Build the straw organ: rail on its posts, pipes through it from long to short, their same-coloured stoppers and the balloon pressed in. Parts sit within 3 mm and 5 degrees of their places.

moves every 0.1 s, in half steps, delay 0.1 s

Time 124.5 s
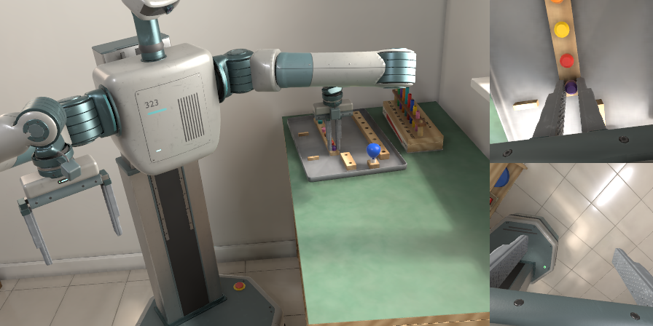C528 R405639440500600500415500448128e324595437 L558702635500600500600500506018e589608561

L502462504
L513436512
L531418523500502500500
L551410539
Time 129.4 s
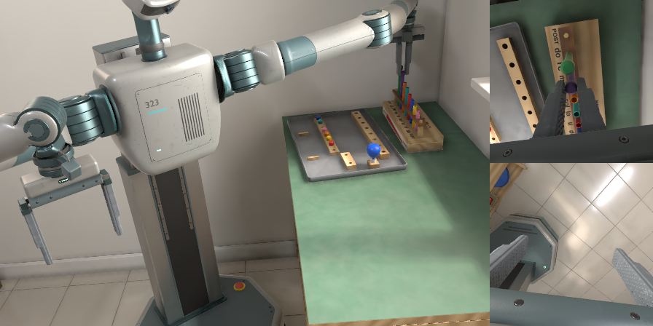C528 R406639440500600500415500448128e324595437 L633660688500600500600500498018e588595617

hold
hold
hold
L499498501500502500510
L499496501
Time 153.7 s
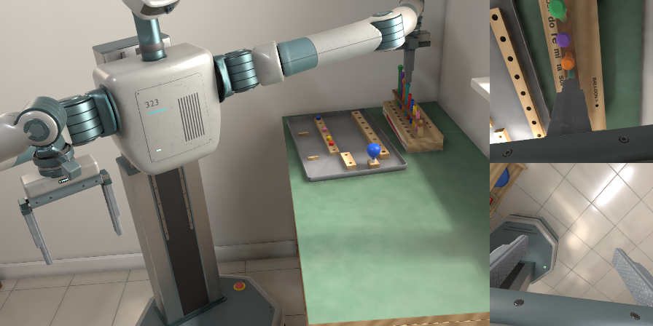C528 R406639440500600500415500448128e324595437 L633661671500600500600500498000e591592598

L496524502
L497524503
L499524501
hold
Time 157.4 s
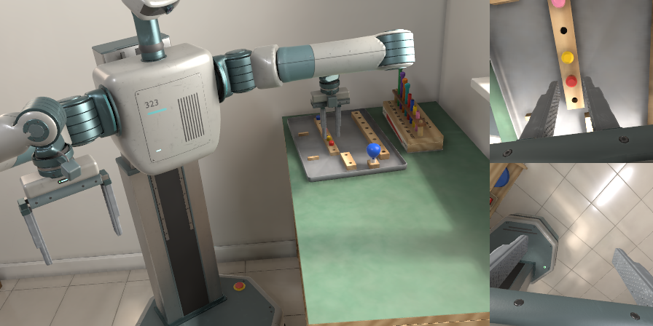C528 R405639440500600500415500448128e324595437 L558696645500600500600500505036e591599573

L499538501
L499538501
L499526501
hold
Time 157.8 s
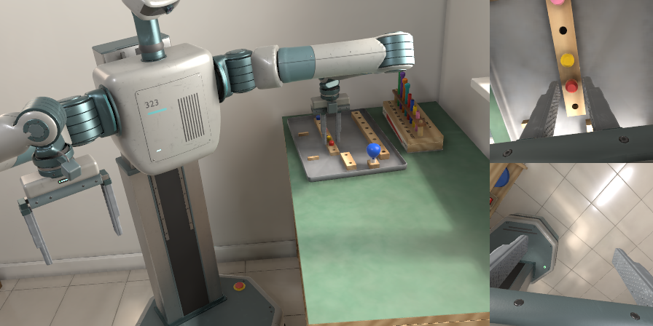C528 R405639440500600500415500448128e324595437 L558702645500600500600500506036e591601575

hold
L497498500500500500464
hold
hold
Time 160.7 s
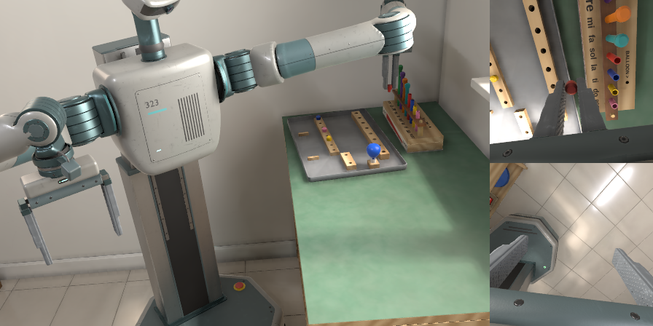C528 R405639440500600500415500448128e324595437 L617658659498600500600502499018e590588580

L581476521
L566486517
L549502512500502497500
L533514509
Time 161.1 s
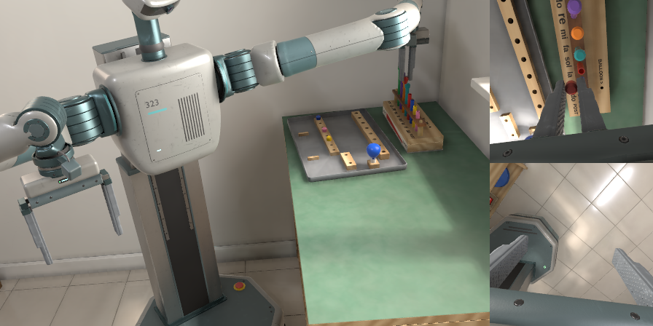C528 R405639440500600500415500448128e324595437 L630655662499600500600501498018e591588588

L520526505
L507532504
L500524503
hold
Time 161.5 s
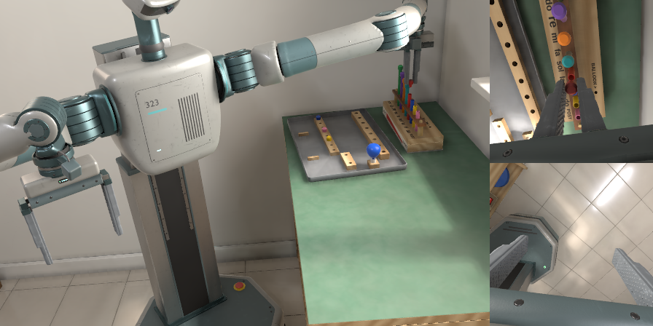C528 R406639440500600500415500448128e324595437 L633660663500600500600500498018e591590590

L497502500
hold
L497498500
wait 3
L497496500
hold
L496496499
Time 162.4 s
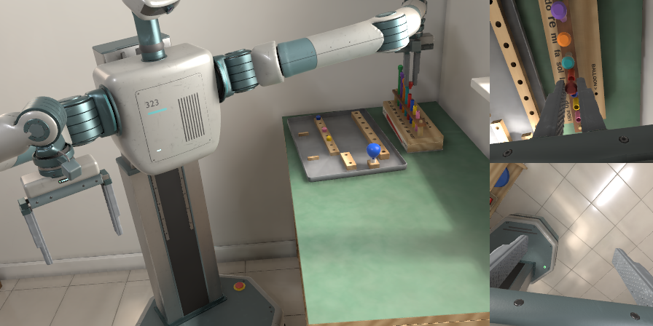C528 R406639440500600500415500448128e324595437 L633661663500600500600500498018e591590590

hold
hold
hold
L497506503
L499516504
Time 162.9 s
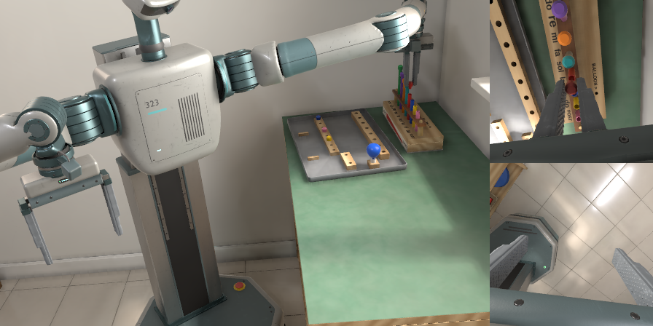C528 R406639440500600500415500448128e324595437 L633661663500600500600500498018e591590589

L499522504
L499522501
L497522500
L497520500
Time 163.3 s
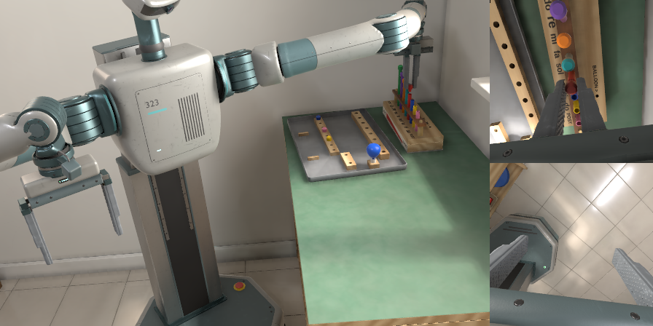C528 R406639440500600500415500448128e324595437 L633665663500600500600500498018e591592590

L497520500
L499518501
L497512500
hold
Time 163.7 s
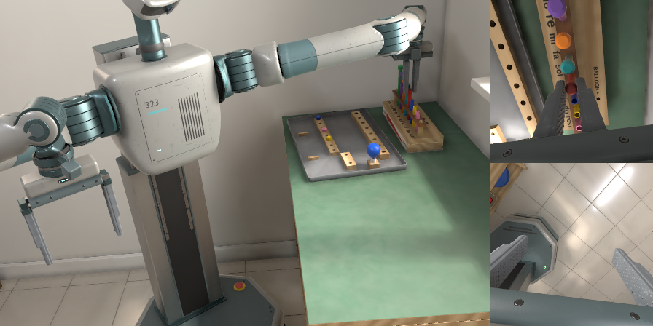C528 R406639440500600500415500448128e324595437 L633668663500600500600500498018e592593590

L497502500
hold
hold
L499500501500500500510
L499496501
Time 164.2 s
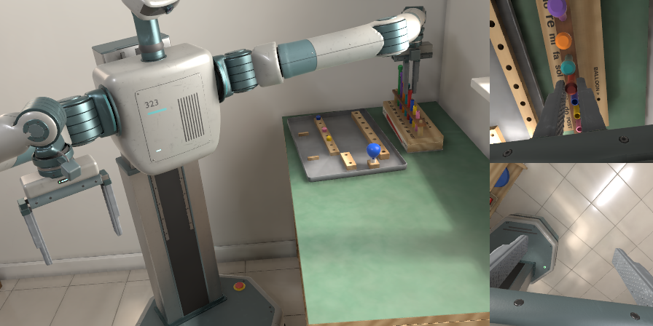C528 R405639440500600500415500448128e324595437 L633668663500600500600500498018e592593590

L499488501
L497476500
L497470500
L497470500
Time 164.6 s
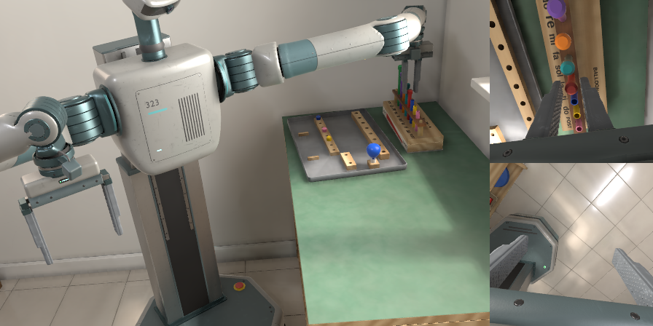C528 R406639440500600500415500448128e324595437 L633666663500600500600500498028e591592590

L497480500
hold
hold
L497496500500500500472
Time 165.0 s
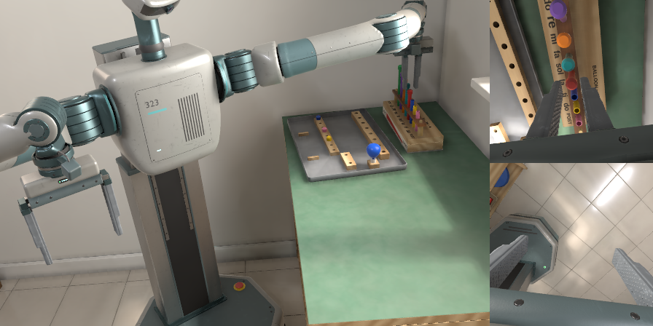C528 R406639440500600500415500448128e324595437 L633664663500600500600500498028e591591590

hold
hold
hold
L499500501
L499508501
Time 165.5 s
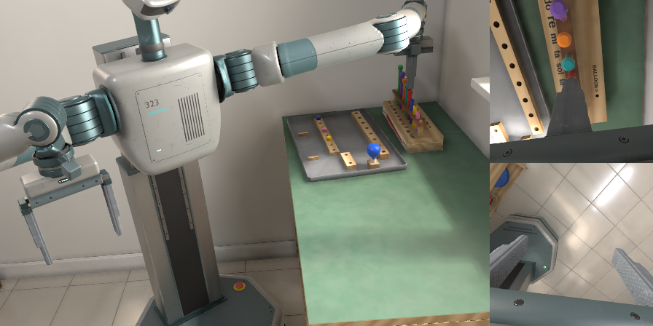C528 R406639440500600500415500448128e324595437 L633663663500600500600500498000e591591589

L497518500
L497524500
L497524500
L499524501
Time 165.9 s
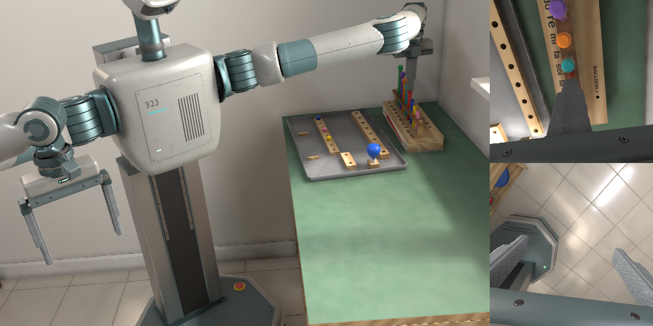C528 R405639440500600500415500448128e324595437 L633665663500600500600500498000e592592589

hold
hold
hold
L502504504
L499486504499498501500e500500500
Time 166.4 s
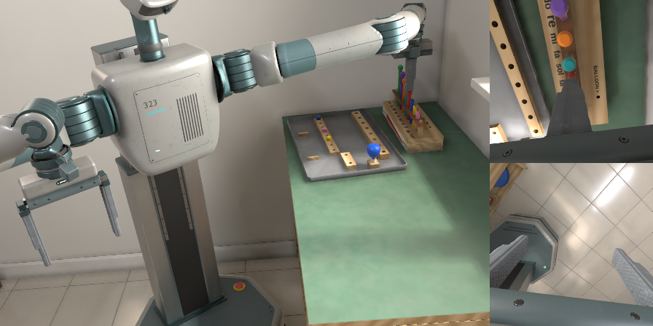C528 R405639439500600500415500448128e324595437 L632665663500600500600500498000e592592589

L492458509499486501500
L478434515500472500500
L451432523500462500500
L430452534500458500529
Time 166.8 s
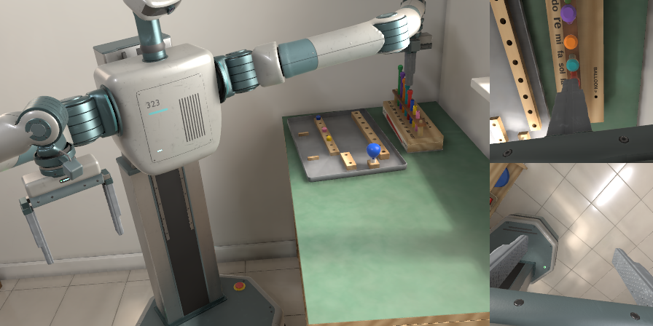C528 R406639440500600500415500448128e324595437 L630657665500600500599500510000e591590590

L417480543500456500500
L415502547500456500500
L415516547500456500500
L415524544500456500500
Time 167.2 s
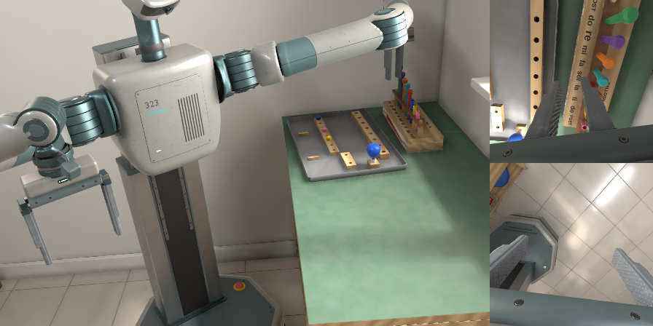C528 R405639440500600500415500448128e324595437 L616656672500600500593500536029e591589592

L415528544500456500500
L415530544500456500500
L415532544499456501500
L417532543499456501500
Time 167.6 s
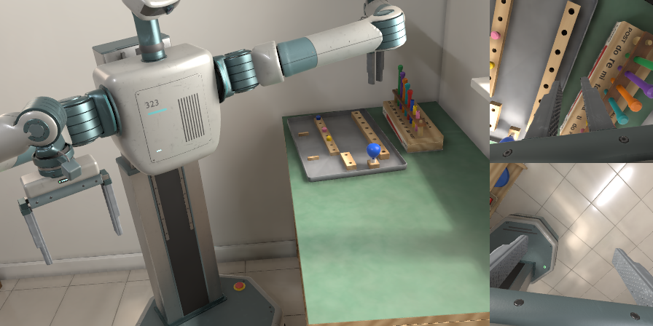C528 R405639440500600500415500448128e324595437 L602661679501600500581500559029e591591596

L417532545500456503500
L418532544501456501500
L417532543501456501500
L417532543500456500500
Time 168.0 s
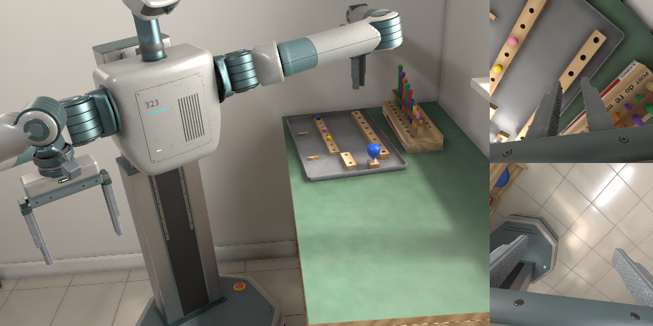C528 R405639440500600500415500448128e324595437 L588667687500600500562500578029e591593603

L415532544500456500500
L417534545500456500500
L418536544500456500500
L419538543500456500500
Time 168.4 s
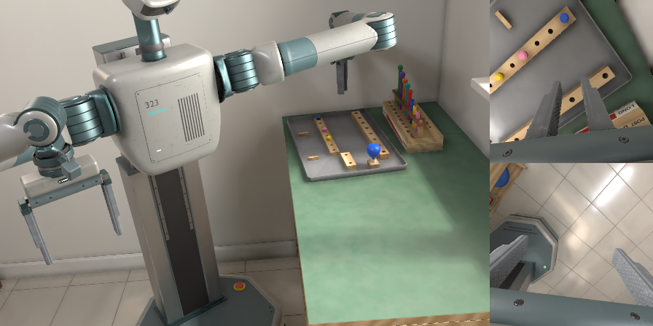C528 R405639440500600500415500448128e324595437 L574673694500600500540500592029e589596613

L421540541500456500500
L422544540501456501500
L429550538501458501500
L440554532500460500500
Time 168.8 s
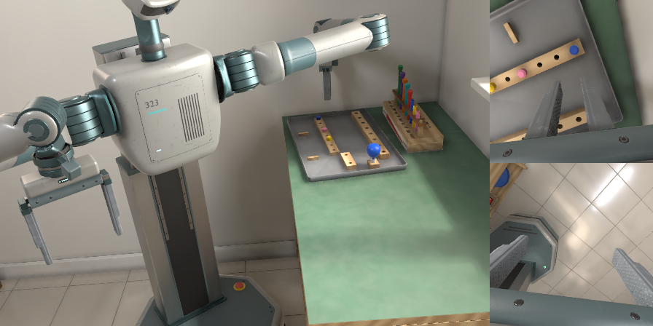C528 R405639440500600500415500448128e324595437 L561681701500600500515500599029e587598623

L453556524500464500500
L465558517500470500500
L481554509500480500500
L490546505
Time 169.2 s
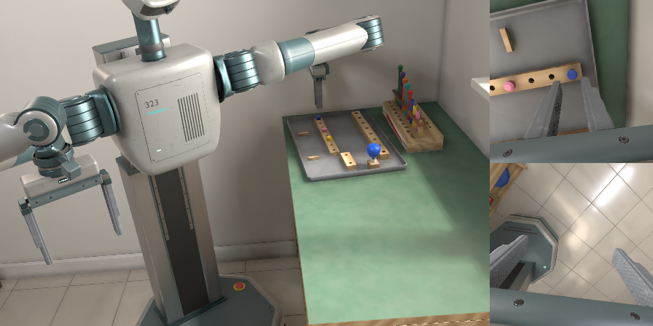C528 R405639440500600500415500448128e324595437 L555691704500600499496501600029e584601630

L497528503
hold
hold
L497500500
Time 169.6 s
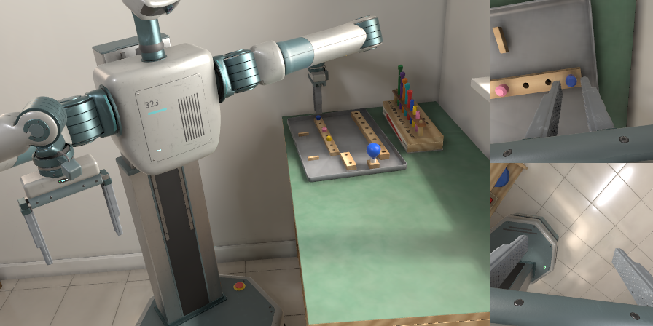C528 R405639440500600500415500448128e324595437 L554695705500600500495500600029e584601631

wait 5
L499500501
hold
hold
hold
L497512500
L497526500
L497536500
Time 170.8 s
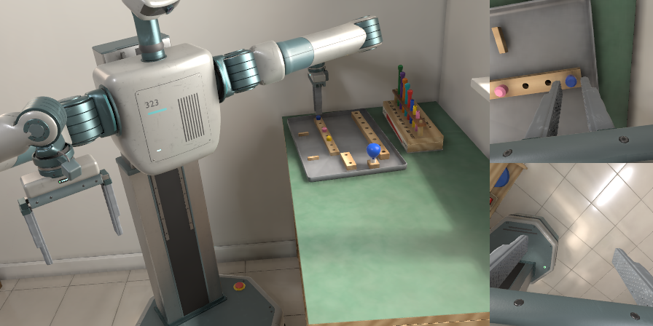C528 R405639440500600500415500448128e324595437 L554696705500600500495500600029e584601631

L497536500
L499524501
hold
L499502501
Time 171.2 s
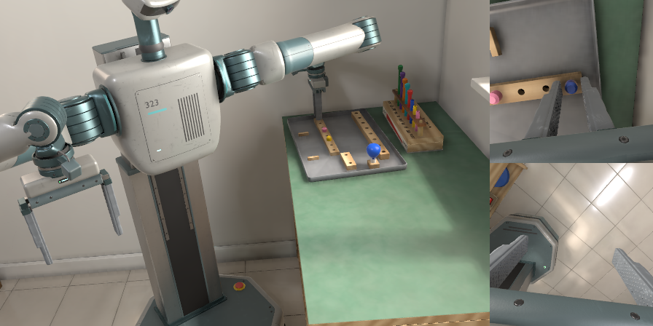C528 R405639440500600500415500448128e324595437 L554702705500600499495501600029e583602633

L497500500500500500471
hold
hold
hold
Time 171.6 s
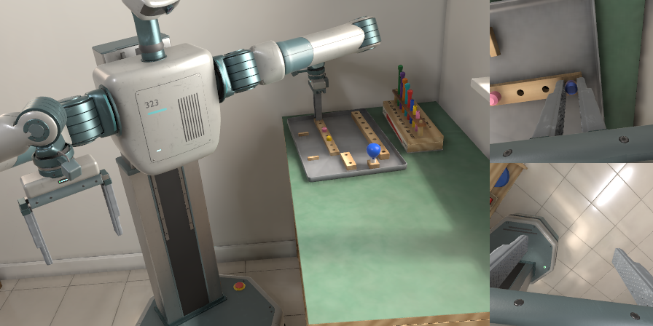C528 R405639440500600500415500448128e324595437 L554702705500600500495500600018e583602633

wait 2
L499480501
L500460500500504500500
L512438492500516500500
L526426481500530500500
L544424470500540500500e523488437
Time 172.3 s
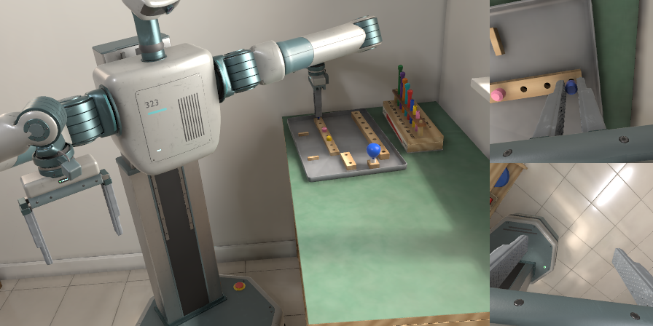C528 R405639440500600500415500448128e324595437 L556696704500600500500500600018e585600629

L558428461500544500500
L568438457500544500500
L572446452499544499500
L575450452499544499500
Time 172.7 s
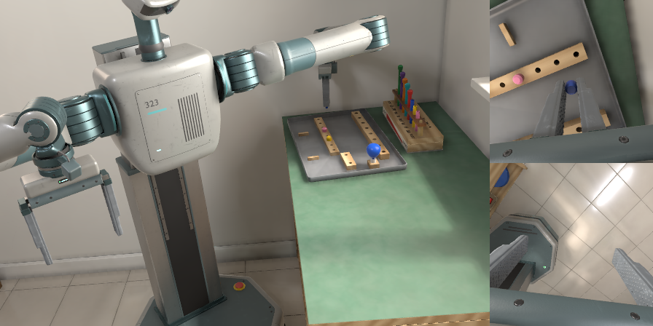C528 R406639440500600500415500448128e324595437 L566684697500600500525500597018e588598617

L576452451499544499500
L577456449500546500500
L577458449500546500500
L577458449500546500500
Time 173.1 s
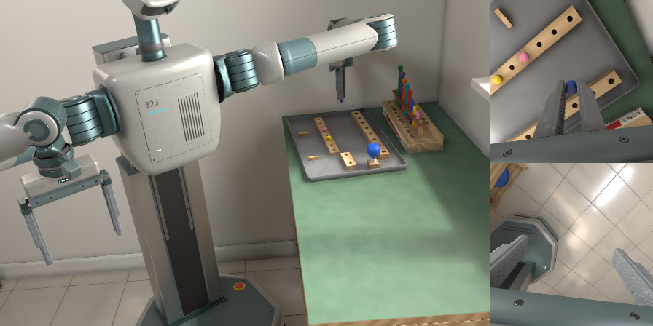C528 R405639440500600500415500448128e324595437 L579676689500600500550500587018e591594605

L577458449499544499500
L577458449499544499500
L579458450499544499500
L580458449500544500500
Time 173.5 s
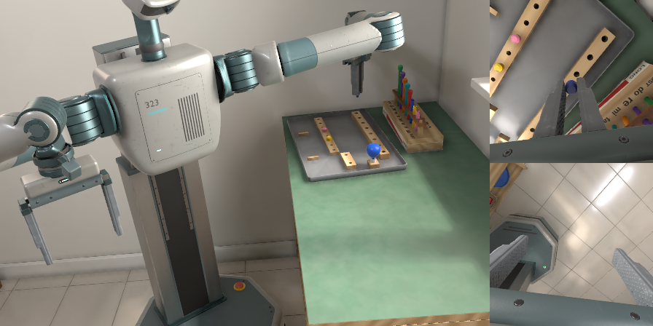C528 R406639440500600500415500448128e324595437 L593669680500600500571500570018e591591595

L579458448500544500500
L579458448500546500500
L577458449499546499500
L577460449499546499500
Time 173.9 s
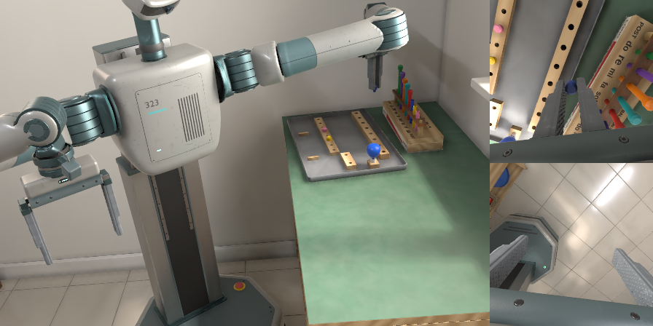C528 R406639440500600500415500448128e324595437 L607662671499600500587501549018e591588588

L580462449499544499500
L580468449499544499500
L577474449499542499500
L570484454500538497500
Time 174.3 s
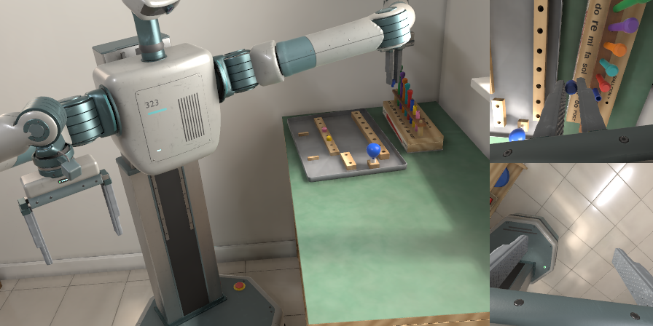C528 R405639440500600500415500448128e324595437 L621656662499600500597501524018e590586584

L559496460500532497500
L544514470501528499500
L530528479500524500500
L517538488500516500500
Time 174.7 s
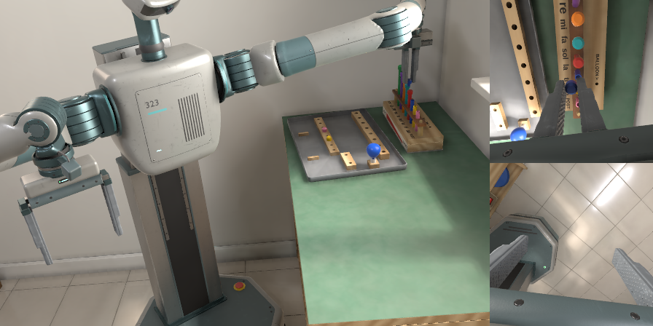C528 R405639440500600500415500448128e324595437 L631657655499600500600501505018e590586582

L507540496499510499500
L500528500
hold
hold
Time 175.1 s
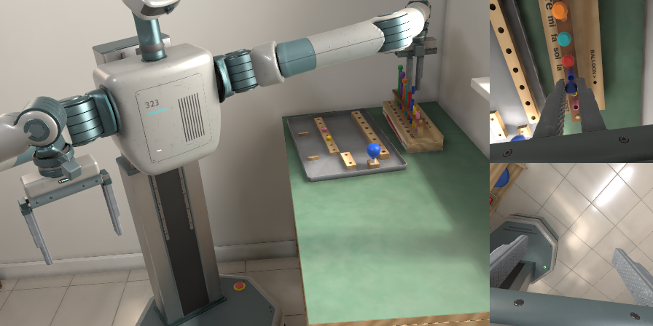C528 R406639440500600500415500448128e324595437 L633663654500600500600500498018e591589582

hold
hold
hold
L497508500
L496516502
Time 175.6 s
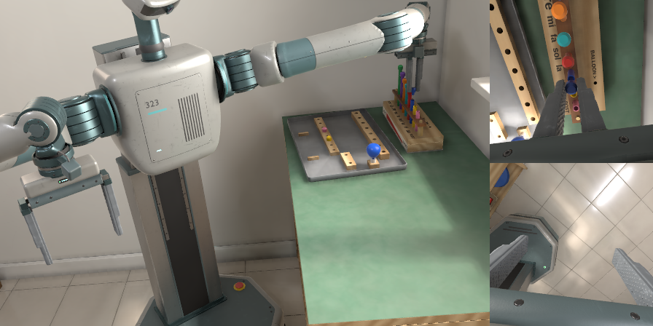C528 R405639440500600500415500448128e324595437 L633663654500600500600500498018e591589582

L496522502
L497522503
L499520501
L499520501
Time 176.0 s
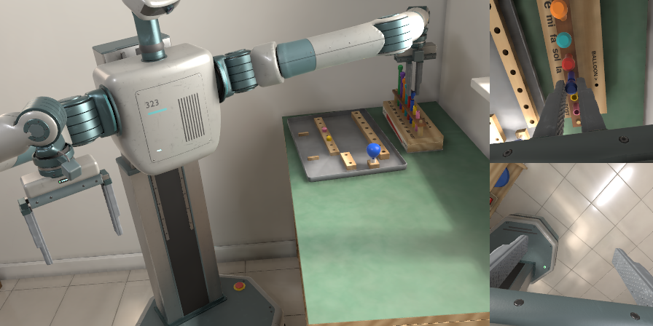C528 R406639440500600500415500448128e324595437 L633668654500600500600500498018e591591582

L497520500
L497518500
L497512500
hold
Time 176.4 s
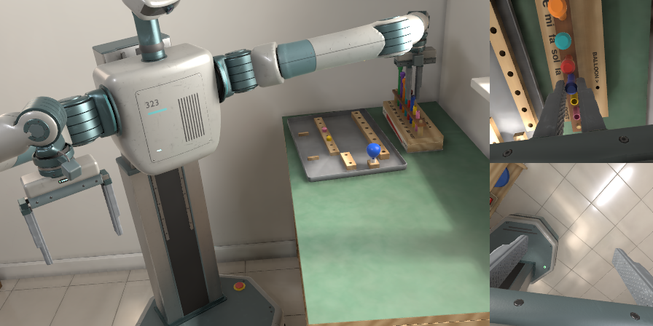C528 R405639440500600500415500448128e324595437 L633671654500600500600500498018e591592582

L499504501
hold
hold
L499500501500500500510
L499496501
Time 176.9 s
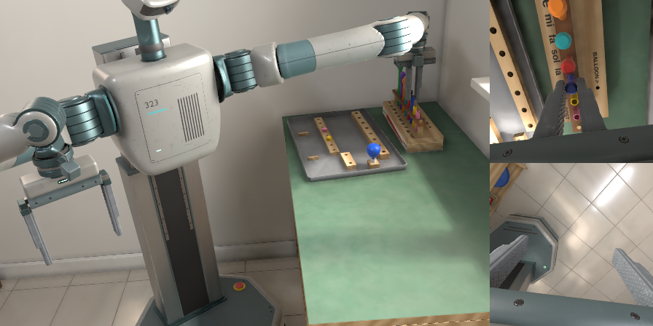C528 R405639440500600500415500448128e324595437 L633671654500600500600500498018e591592582

L499490501
L499478501
L497472500
L497470500
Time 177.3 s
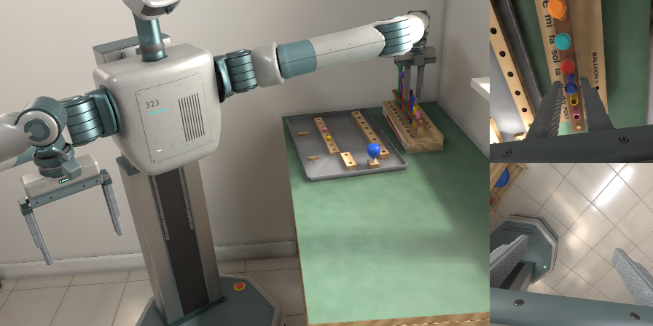C528 R406639440500600500415500448128e324595437 L633669655500600500600500498028e591591582

hold
L497488500
hold
L499496501500500500472
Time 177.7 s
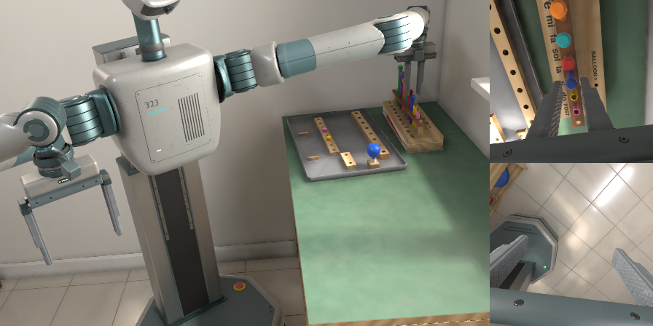C528 R405639440500600500415500448128e324595437 L633666654500600500600500498028e591590582

hold
hold
hold
L497500500
